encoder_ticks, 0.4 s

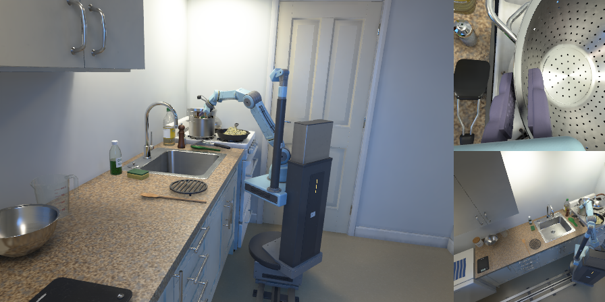R joints -43 28 -42 76 31 49 96, 684 219 238, 64 32 -70, 72 -56 41, 14. Torso joints 396. Base. Camera -1234 1563 558, 74 -62 -25, -64 -77 4
1555,2367,1575,2914,2398,2604,3141,14,396,0,0,2048

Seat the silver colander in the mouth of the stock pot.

1549,2365,1568,2909,2391,2607,3151,30,396,0,0,2048
